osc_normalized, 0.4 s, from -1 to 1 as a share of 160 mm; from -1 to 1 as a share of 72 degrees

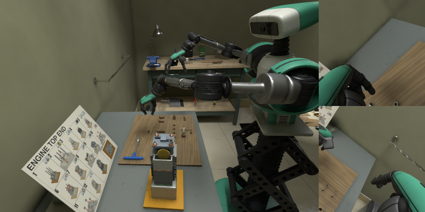R 508 -246 320, 0 1 -100, 98 17 1, 96, tips 15 -13 123, 23 104 125, 6 106 125, -10 40 66, -22 39 59. L 631 3 147, -2 1 -100, -100 -2 2, 13, tips 15 -27 125, 16 -67 125, 6 -44 75, -10 -40 66, -21 -39 59. Base. Camera 356 891 646, 21 -87 -44, -98 -21 -4

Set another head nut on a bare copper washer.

[0.000, 0.000, 0.000, 0.000, 0.000, 0.000, -1.00, 0.000, 0.000, 0.000, 0.000, 0.000, 0.000, 0.000, 0.000, 0.000, 0.000, 0.000, 0.000, 0.000, 0.000, 0.000, 0.000, 0.002, -0.450, 0.000, 0.000, 0.000, 0.73, 0.000, 0.000, 0.000, 0.000, 0.000, 0.000, 0.000, 0.000, 0.000, 0.000, 0.000, 0.000, 0.000, 0.000, 0.000, 0.000, 0.000, 0.000]
